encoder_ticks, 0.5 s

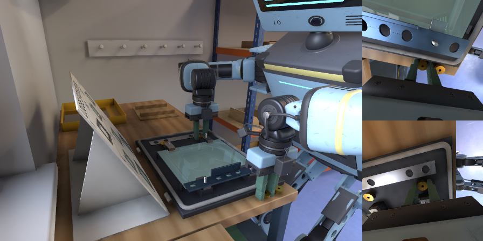R joints 115 49 -82 126 -93 95 -12, 416 -191 28, -1 0 -100, -100 1 1, 24. L joints 129 39 -101 123 89 -81 -7, 423 139 13, 1 -1 -100, -100 0 -1, 23. Torso joints 312. Base. Camera 812 467 372, -41 -84 -35, -90 43 1
3354,2603,1114,3485,988,3125,1909,24,3518,2491,895,3443,3065,1129,1970,23,312,0,0,2048

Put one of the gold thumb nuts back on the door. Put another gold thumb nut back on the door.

3372,2601,1129,3486,1014,3142,1867,0,3542,2493,919,3446,3100,1105,2053,0,312,0,0,2048
